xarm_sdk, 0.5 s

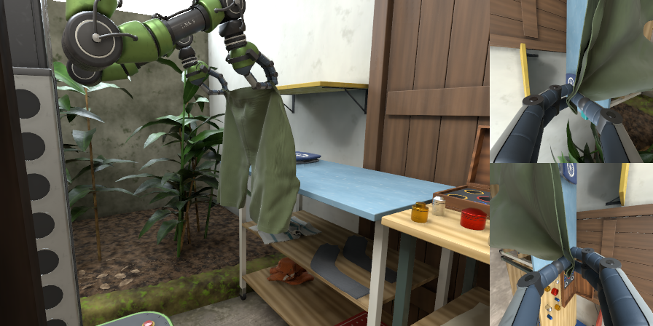R 489 -178 1153, 84 12 -53, 53 8 85, 0, tips 0 -7 146, 12 6 147, -12 4 147. L 491 151 1150, 84 -12 -53, -52 7 -85, 0, tips 0 6 147, 12 -6 148, -12 -7 148. Base. Camera -25 -926 1073, 49 85 -18, 87 -50 0
right.set_servo_cartesian([488.5, -178.1, 1152.8, 122.2, 0.2, 98.0])
right.set_gripper_position(0)
right.move_thumb(0.0, -7.3, 145.7)
right.move_index(11.5, 5.9, 147.2)
right.move_middle(-11.5, 4.1, 147.3)
left.set_servo_cartesian([490.9, 151.3, 1150.2, -121.9, -0.4, -98.1])
left.set_gripper_position(0)
left.move_thumb(0.0, 6.3, 146.8)
left.move_index(11.5, -5.6, 147.6)
left.move_middle(-11.5, -7.2, 147.7)
base.move(0.0, 0.0, 0.0)

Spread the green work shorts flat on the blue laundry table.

right.set_servo_cartesian([498.6, -188.0, 1151.6, 122.2, 0.3, 98.0])
right.move_thumb(0.0, 19.9, 129.9)
right.move_index(11.5, -14.6, 136.3)
right.move_middle(-11.5, -18.3, 135.7)
left.set_servo_cartesian([500.2, 160.2, 1152.7, -121.9, -0.3, -98.1])
left.move_thumb(0.0, -23.4, 128.5)
left.move_index(11.5, 16.3, 135.7)
left.move_middle(-11.5, 15.2, 135.4)
base.move(0.1, 0.0, 0.0)
